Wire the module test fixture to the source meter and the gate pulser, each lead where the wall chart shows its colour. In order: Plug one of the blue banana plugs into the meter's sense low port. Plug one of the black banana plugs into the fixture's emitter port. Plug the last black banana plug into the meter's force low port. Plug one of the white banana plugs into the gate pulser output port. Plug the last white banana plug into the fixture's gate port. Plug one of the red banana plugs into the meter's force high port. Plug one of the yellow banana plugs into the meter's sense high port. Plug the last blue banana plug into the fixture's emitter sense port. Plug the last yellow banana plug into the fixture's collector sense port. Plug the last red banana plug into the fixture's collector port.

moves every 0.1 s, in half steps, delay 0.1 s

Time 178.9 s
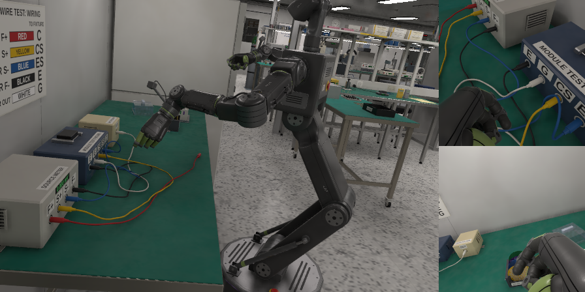C518 R528543716475558423404493526014t517526607i517568608m506544574r490541566l479539560e638530755 L444602549450581530521478595014t517474606i517433608m507457574r490459566l478461559e532553514

L547506539495536503500
L547506539495536503500e532490482
L546506536496536505500e539508486
L546506536496536505500e541512487
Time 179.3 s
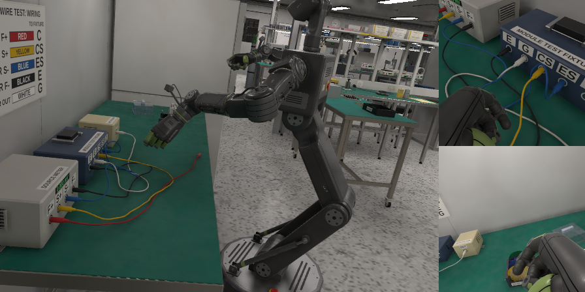C518 R528543716475558422404493526014t517526607i517568608m506544574r490541566l479539560e638530755 L454604558458582539546482587014t517474606i517433608m507457574r490459566l478461559e538547509

L546508536495534503500
L545506538495534503500
L545506538494536505500
L545508538494536505500
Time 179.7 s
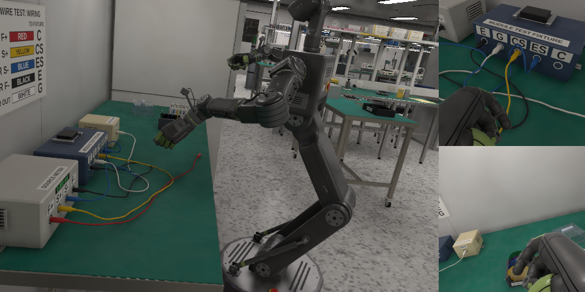C518 R528543716475558423404493526014t517526607i517568608m506544574r490541566l479539560e638530755 L464606567467582546568487572014t517474606i517433608m507457574r490459566l478461559e546549507

L545508538495536503500e534516497
L543506538495536503500e543532502
L545506538497536503500e544536507
L545508540497534503500e540532505
